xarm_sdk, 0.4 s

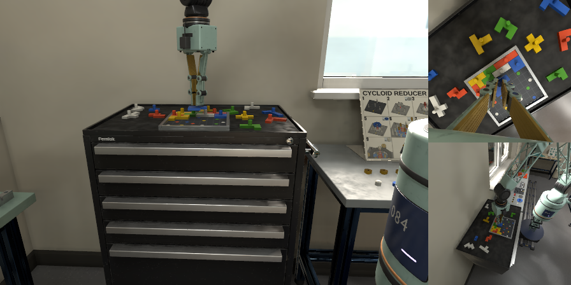R 561 -547 78, 0 0 -100, -74 67 0, 11. Base. Camera 454 425 232, 5 -95 -31, -100 -5 0
arm.set_servo_cartesian([561.2, -547.0, 77.6, -179.9, 0.2, -132.1])
arm.set_gripper_position(55)
base.move(0.0, 0.0, 0.0)

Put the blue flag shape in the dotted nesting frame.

arm.set_servo_cartesian([558.7, -549.5, 75.7, -180.2, -0.1, -134.6])
arm.set_gripper_position(0)
base.move(0.1, 0.0, 0.0)
